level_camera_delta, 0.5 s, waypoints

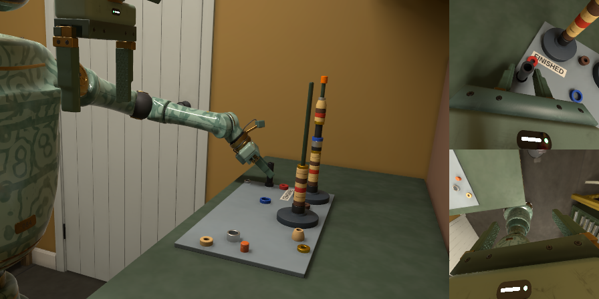R -159 68 534, 0 100 0, -28 0 -96, 110. L 165 369 1254, 73 68 -2, -3 0 -100, 38. Base. Camera 428, 1 24 97, 100 -6 0

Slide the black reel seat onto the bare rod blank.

R500500500 L501502500500500500471 B500500500
